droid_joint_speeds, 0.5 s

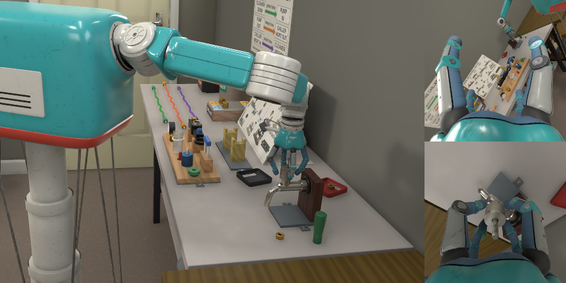R joints -47 81 23 108 -98 70 -111, 206 -610 1032, 1 0 -100, 38 -93 0, 43, tips 0 -28 123, 28 0 123, 0 28 123, -29 0 124. L joints 35 34 0 92 -57 90 -147, 438 186 1301, -18 -98 -7, -98 18 -4, 126, tips 0 73 123, 73 0 123, 0 -73 123, -73 0 123. Torso joints 639. Base. Camera -998 -710 1561, 90 24 -36, 27 -96 5

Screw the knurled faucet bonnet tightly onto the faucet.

[-0.03, 0.03, 0.00, 0.01, 0.01, -0.04, -0.71, 0.66, 0.000, 0.000, 0.000, 0.000, 0.000, 0.000, 0.000, 0.000, 0.000, 0.000, 0.000, 0.000, 0.00, 0.00, 0.00, 0.00, 0.00, 0.00, 0.00, 0.00, 0.000, 0.000, 0.000, 0.000, 0.000, 0.000, 0.000, 0.000, 0.000, 0.000, 0.000, 0.000, 0.000, 0.000, 0.000, 0.000]
